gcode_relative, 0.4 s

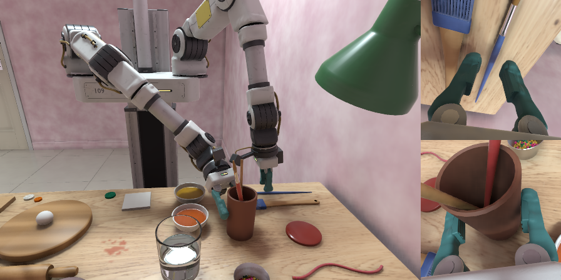R 519 276 57, 82 37 -44, 42 -91 0, 60. L 393 381 41, 0 14 -99, -100 -1 0, 21. Camera 956 170 380, -93 9 -35, 9 100 1

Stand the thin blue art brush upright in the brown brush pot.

T1 G91 G1 X0.0 Y0.1 Z0.0 A0.0 B0.0 C0.0 S50.3
T2 G91 G1 X-2.3 Y-4.2 Z-8.2
